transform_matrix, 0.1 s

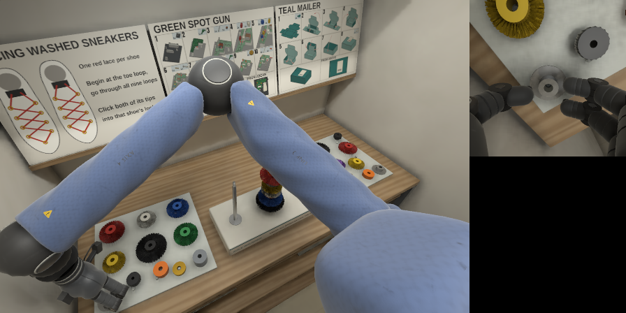R 531 321 839, 0 -1 -100, -75 -66 0, 33, tips 0 -29 158, 15 27 160, -15 27 160. Base. Camera 152 131 1542, 61 -41 -68, -57 -82 -2
matrix: 0.663 -0.749 0.004 0.531 -0.749 -0.663 -0.009 0.321 0.009 0.002 -1.000 0.839; gripper: 0.033; thumb: 0.000 -0.029 0.158; index: 0.015 0.027 0.160; middle: -0.015 0.027 0.160
base: 0.000 0.000 0.000

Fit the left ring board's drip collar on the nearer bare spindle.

matrix: 0.662 -0.749 0.005 0.531 -0.749 -0.662 -0.008 0.321 0.009 0.002 -1.000 0.824; thumb: 0.000 -0.028 0.158
